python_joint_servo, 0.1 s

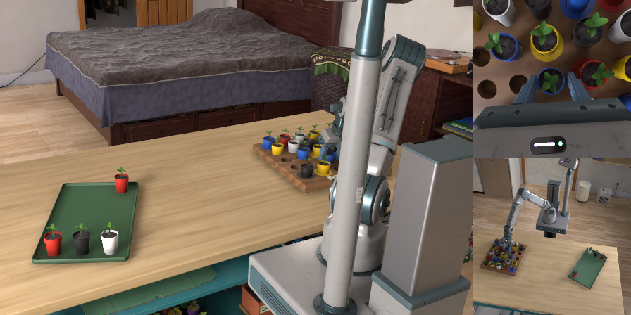R joints 58 42 31 100 -20 21 -14, 578 -318 49, 41 -4 -91, -12 -99 -1, 52. Torso joints 503. Base. Camera -780 771 779, 81 -44 -40, -46 -89 3
arm.servo_j([1.019, 0.736, 0.541, 1.749, -0.354, 0.375, -0.242])
arm.gripper.move(0.052)
torso.move(0.503)
base.move(0.000, 0.000, 0.000)

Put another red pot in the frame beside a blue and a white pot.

arm.servo_j([1.018, 0.736, 0.540, 1.749, -0.354, 0.376, -0.242])
